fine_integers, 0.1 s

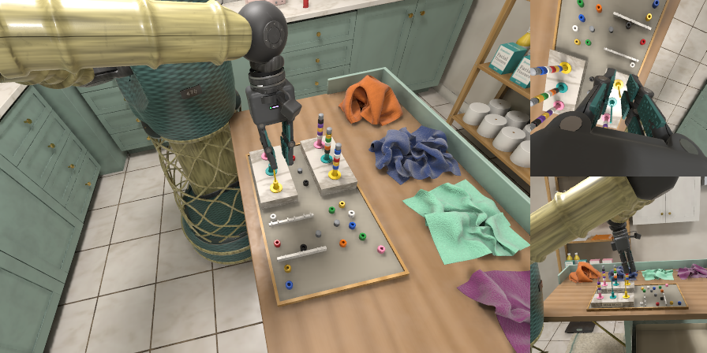R 564 96 995, 19 -3 -98, -21 -98 -1, 21. Camera 932 -66 1383, -63 21 -75, 43 90 -11
56353,9642,99454,30975,-3354,3014,2125

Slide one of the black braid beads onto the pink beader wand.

61185,8845,98137,31065,-3648,2290,2124
